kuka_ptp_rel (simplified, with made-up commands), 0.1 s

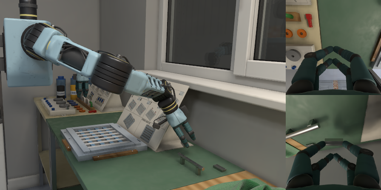R joints 59 60 -79 97 42 -61 -21, 569 -342 76, 50 -18 -85, 34 94 0, 40, tips 18 -26 131, 19 29 131, -19 6 130, -19 -6 130. L joints 92 93 -105 125 -98 79 -58, 352 376 135, 0 0 -100, 0 -100 0, 0, tips 19 6 130, 19 -7 130, -19 -9 130, -19 4 130. Torso joints 687. Base. Camera -47 -1134 421, 46 87 -18, 89 -46 3

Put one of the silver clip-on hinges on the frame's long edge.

R: PTP_REL {A1 -0.38, A2 3.67, A3 -1.45, A4 6.17, A5 -1.54, A6 0.17, A7 1.69}
R: GRIP(24.9)
L: PTP_REL {A1 -0.02, A2 -0.11, A3 -0.02, A4 -0.12, A5 0.02, A6 -0.03, A7 -0.02}
